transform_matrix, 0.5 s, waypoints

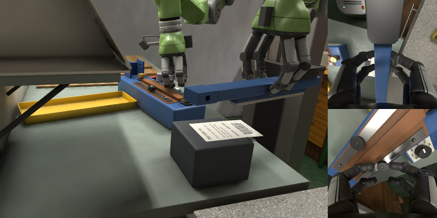R 481 94 74, -13 10 -99, -65 -76 1, 29, tips 18 -23 131, 18 22 131, -18 20 130, -18 -20 130. L 483 396 160, 0 0 -100, 1 100 0, 29, tips 19 22 146, 18 -22 146, -18 -22 146, -18 22 146. Base. Camera 926 731 292, -50 -79 -35, -85 52 5
right matrix: 0.749 -0.650 -0.129 0.481 -0.642 -0.760 0.103 0.094 -0.165 0.006 -0.986 0.074; gripper: 0.029; thumb: 0.018 -0.023 0.131; index: 0.018 0.022 0.131; middle: -0.018 0.020 0.130; ring: -0.018 -0.020 0.130
left matrix: -1.000 0.008 0.001 0.483 0.007 1.000 -0.002 0.396 -0.001 -0.002 -1.000 0.160; gripper: 0.029; thumb: 0.019 0.022 0.146; index: 0.018 -0.022 0.146; middle: -0.018 -0.022 0.146; ring: -0.018 0.022 0.146
base: 0.000 0.000 0.000

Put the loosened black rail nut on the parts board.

right matrix: -0.334 -0.941 0.053 0.500 -0.927 0.339 0.162 0.099 -0.170 0.005 -0.985 0.074; gripper: 0.028; thumb: 0.018 -0.022 0.131; middle: -0.018 0.021 0.131; ring: -0.018 -0.021 0.131
left matrix: -1.000 0.007 0.001 0.483 0.007 1.000 -0.001 0.396 -0.001 -0.001 -1.000 0.161; gripper: 0.014; thumb: 0.019 -0.010 0.131; index: 0.019 0.024 0.115; middle: -0.017 0.023 0.116; ring: -0.017 -0.023 0.120
